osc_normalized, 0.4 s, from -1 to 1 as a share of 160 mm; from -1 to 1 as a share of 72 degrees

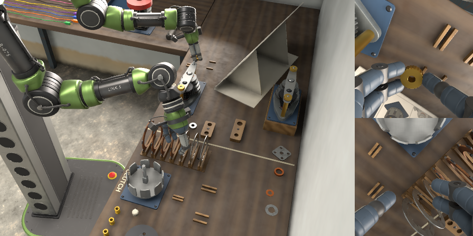R 532 -219 980, 0 0 -100, -58 81 0, 42, tips 0 -30 146, 12 29 146, -12 29 146. L 569 329 913, 24 1 -97, -14 99 -2, 19, tips 0 18 145, 12 -19 146, -12 -18 146. Base. Camera 609 -948 1863, -7 69 -72, 100 9 -1

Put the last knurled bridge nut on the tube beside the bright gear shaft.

[0.000, 0.000, 0.000, 0.000, 0.000, 0.000, 0.33, 0.000, 0.000, 0.000, 0.000, 0.000, 0.000, 0.000, 0.000, 0.000, 0.000, -0.030, 0.101, -0.098, -0.117, 0.350, 0.93, 0.000, 0.000, 0.000, 0.000, 0.000, 0.000, 0.000, 0.000, 0.000, 0.000, 0.000, 0.000]
